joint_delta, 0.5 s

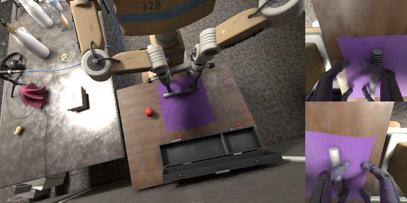R joints 76 7 -104 102 -69 -19 2, 282 -54 16, 0 14 -99, -100 -1 -1, 30, tips 0 -24 146, 0 23 146. L joints 92 1 -126 107 -46 -11 10, 283 64 16, 0 -14 -99, 100 -1 0, 31, tips 0 24 146, 0 -24 146. Torso joints 516. Base. Camera 629 -106 797, -33 -6 -94, 20 97 -14

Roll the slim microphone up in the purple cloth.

R498500498499501498499485t500508500i500493501 L498500499499501498499483t500491500i500508501 B500500500
